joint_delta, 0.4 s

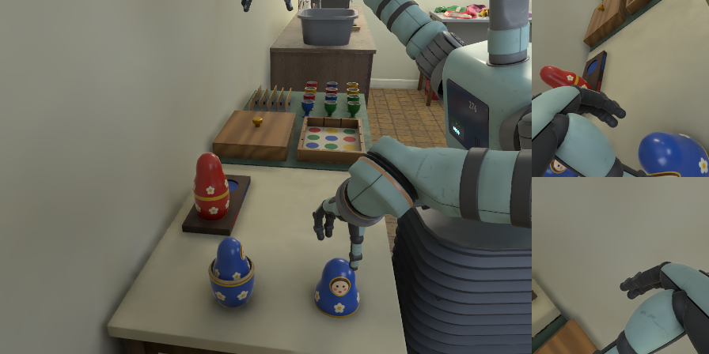R joints 137 77 -79 94 -119 110 -168, 533 -224 405, 0 0 -100, 100 0 0, 81, tips 13 -10 103, 18 89 104, 3 90 105. L joints 91 107 -81 126 137 -52 -25, 427 278 115, 0 0 -100, -42 91 0, 66, tips 13 0 105, 20 -79 105, 5 -78 106. Torso joints 152. Base. Camera 531 755 508, 1 -87 -49, -100 -1 -1

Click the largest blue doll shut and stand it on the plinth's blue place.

L493506496509496509493501i500500500m500500500 B500500500
